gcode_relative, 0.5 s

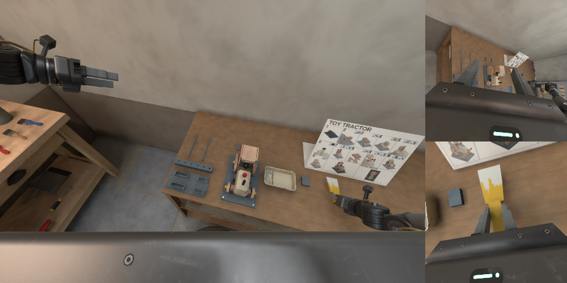R 337 -612 843, 55 -14 -82, -25 -97 0, 25. L 557 315 1334, 44 -75 -50, -43 -66 61, 70. Base. Head 0 55. Camera 123 -1 1623, 57 0 -82, 0 -100 0

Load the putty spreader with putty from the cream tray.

T1 G91 G1 X16.6 Y93.1 Z73.7 A1.8 B16.7 C5.3 S13.4
